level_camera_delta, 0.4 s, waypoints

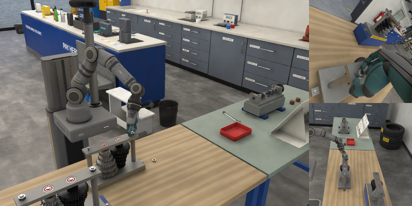R -106 730 1242, 0 100 0, -33 0 -94, 16, tips 14 19 91, 14 60 91, 6 36 62. Base. Camera 1733, 0 41 91, 100 0 0

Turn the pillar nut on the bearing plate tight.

R500499500500442500499t501502500i500498500m500500501
